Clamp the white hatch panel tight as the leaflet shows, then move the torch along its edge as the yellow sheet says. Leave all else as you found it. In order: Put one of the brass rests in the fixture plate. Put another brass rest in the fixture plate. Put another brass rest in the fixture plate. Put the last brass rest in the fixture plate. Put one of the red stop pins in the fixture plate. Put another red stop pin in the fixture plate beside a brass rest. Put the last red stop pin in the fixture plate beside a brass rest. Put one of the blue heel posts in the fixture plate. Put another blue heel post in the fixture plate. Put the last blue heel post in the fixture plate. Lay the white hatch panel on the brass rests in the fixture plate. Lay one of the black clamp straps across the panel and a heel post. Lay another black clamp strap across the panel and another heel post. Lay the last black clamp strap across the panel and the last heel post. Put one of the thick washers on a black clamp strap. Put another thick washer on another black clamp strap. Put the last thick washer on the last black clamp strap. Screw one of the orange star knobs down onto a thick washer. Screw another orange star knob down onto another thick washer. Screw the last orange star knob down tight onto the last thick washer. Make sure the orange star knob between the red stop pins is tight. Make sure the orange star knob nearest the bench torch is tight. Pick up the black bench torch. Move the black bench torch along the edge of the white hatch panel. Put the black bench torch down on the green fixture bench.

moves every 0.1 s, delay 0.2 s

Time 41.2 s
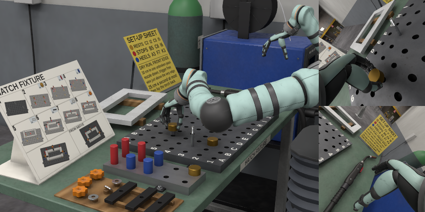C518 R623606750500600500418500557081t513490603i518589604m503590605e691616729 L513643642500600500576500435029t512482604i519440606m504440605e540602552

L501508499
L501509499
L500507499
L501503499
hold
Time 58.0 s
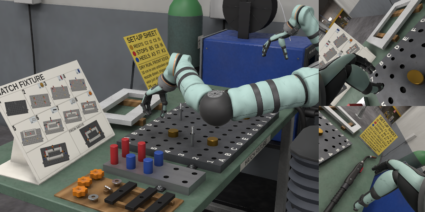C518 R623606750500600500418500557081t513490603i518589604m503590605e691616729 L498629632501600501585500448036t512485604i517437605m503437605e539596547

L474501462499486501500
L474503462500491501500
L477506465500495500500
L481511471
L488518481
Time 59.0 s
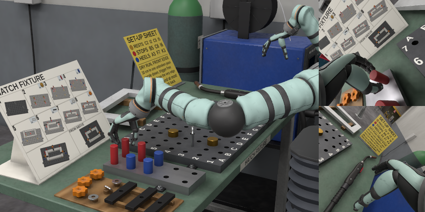C518 R623606750500600500418500557081t513490603i518589604m503590605e691616729 L475642599501600500596499473036t512485604i517437605m503437605e544598534

hold
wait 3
L501498500
hold
L502499500
hold
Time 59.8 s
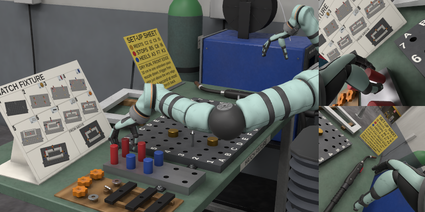C518 R623606750500600500418500557081t513490603i518589604m503590605e691616729 L475645599501600500596500473036t512485604i517437605m503437605e544600534

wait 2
Lt500495501i500506500m500506500
Lt500489501i500511500m500511500
Lt500496500i500503500m500501500
Lt501488497i500508498m500504499
Lt500497500i500501500m500503500
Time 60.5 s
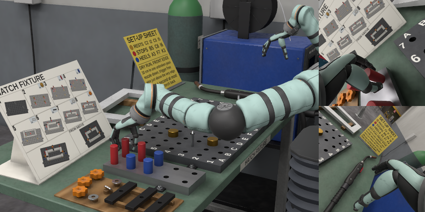C518 R623606750500600500418500557081t513490603i518589604m503590605e691616729 L475645599501600500596500473032t513483604i517439606m503439605e544600534

Lt500496499i500504499m500503499
Lt501488497i500510498m500504499
Lt502479492i500516494m500506497
Lt502478492
Lt503478492i499517494m500507498
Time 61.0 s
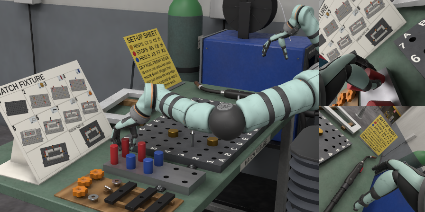C518 R623606750500600500418500557081t513490603i518589604m503590605e691616729 L475645599501600500596500473019t513476604i518445605m503445605e544600534

hold
hold
Lm501505498
hold
hold
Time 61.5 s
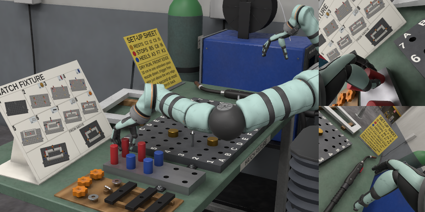C518 R623606750500600500418500557081t513490603i518589604m503590605e691616729 L475645599501600500596500473016t512475604i518446605m503447605e544600534

Lt503479492i499515495
L501496500
L501493500
L501489499t503480493
L501487499t503481493m500505498
L501485499
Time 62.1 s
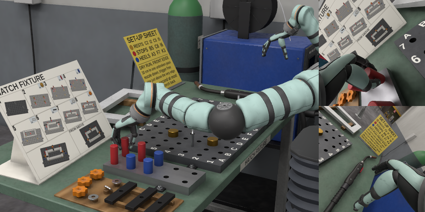C518 R623606750500600500418500557081t513490603i518589604m503590605e691616729 L475645599501600500596500473016t513475604i519446605m504447605e544600534

L501485499
L501488500
Lt503482494i498515495
hold
L501498499
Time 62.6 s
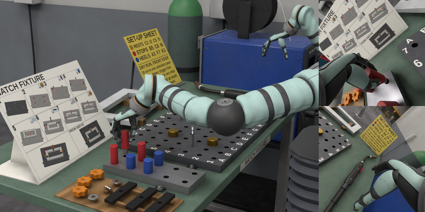C518 R623606750500600500418500557081t513490603i518589604m503590605e691616729 L475638599501600500596500473016t513475604i519446605m503447605e544597533

Li498514495m500504499
L504497502t503483494
L508496506500502501500
L515495514500504501500t502483494
L524493523500507500500
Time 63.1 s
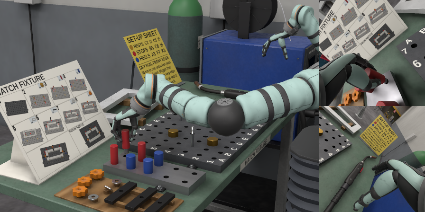C518 R623606750500600500418500557081t513490603i518589604m503590605e691616729 L476638600501600500596500473016t513475604i517445605m503447605e543597534

L532492531500509499500
L537492535500511499500
L538493536500513500500
L537494535500515500500
L534497533500513500500
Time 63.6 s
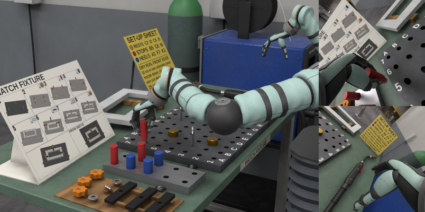C518 R623606750500600500418500557081t513490603i518589604m503590605e691616729 L489636614500600500591500459016t514475604i517445605m503447605e543597536

L531502530501507499500
L523506521
L512509510t500483494
L505508502
hold
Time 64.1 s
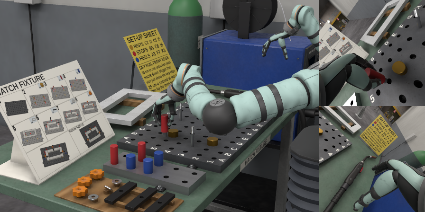C518 R623606750500600500418500557081t513490603i518589604m503590605e691616729 L507637631500600500583500444016t514475604i517445605m503447605e541601544

hold
hold
hold
L500498500
L500499500
L500501499
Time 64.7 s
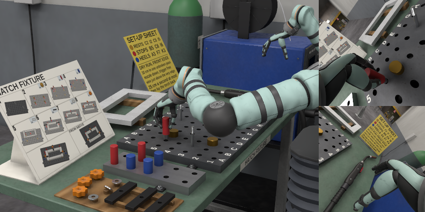C518 R623606750500600500418500557081t513490603i518589604m503590605e691616729 L507639631501600500583500444016t513475604i517445605m503447605e541602545

L501504499
L501506499
L501508499
L501508498
L500507499500500501500
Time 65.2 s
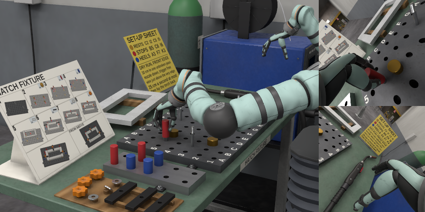C518 R623606750500600500418500557081t513490603i518589604m503590605e691616729 L507642632501600501583500444016t513475604i517445605m503447605e542604545

L500503499
hold
hold
Lt500482494i500515495m501504498
L500499499t500486496i500511497m501503499
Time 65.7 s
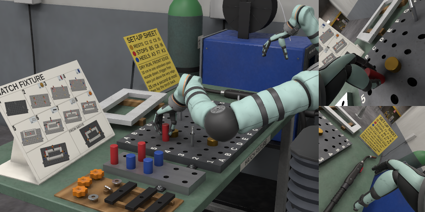C518 R623606750500600500418500557081t513490603i518589604m503590605e691616729 L507645631500600500583500444017t513475604i517445605m503447605e542605545

Lt500495499i500504499m500501500
Lt501500500i499499500m500499500
Lt501501500i499498500m500498500
Lt500501500i499498500m500498500
L501499499t500502500i500497500m500497500
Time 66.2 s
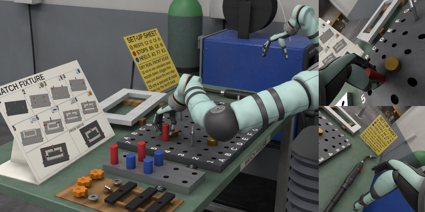C518 R623606750500600500418500557081t513490603i518589604m503590605e691616729 L507645631500600500583500444019t512477604i517445606m503447605e542605545

Lt500505500i500495500m500493500
Lt500508500i501493500m500492500
Lt500506500m500493500
Lt500503500
hold
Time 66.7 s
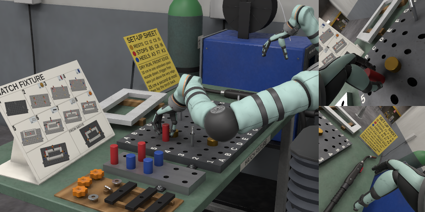C518 R623606750500600500418500557081t513490603i518589604m503590605e691616729 L507646631500600500583500444032t513483604i517438606m503439605e542606545

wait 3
L500497499
L500492499
L501485499
L501475499
L499468497
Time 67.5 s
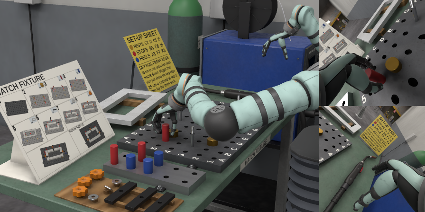C518 R623606750500600500418500557081t513490603i518589604m503590605e691616729 L507644631500600500583500444036t512485604i517436606m503436605e542605545

L492472489
L483479479500499500500
L475486471500495499500
L470491465500490499500
L467495460500487500500
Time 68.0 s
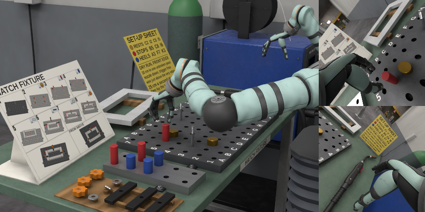C518 R623606750500600500418500557081t513490603i518589604m503590605e691616729 L503631627500600500583500445036t512485604i517436606m503436605e541597542

L466497458500486501500
L465498458500486501500
L465500458499486500500
L466502460500487500500
L469504463500488501500
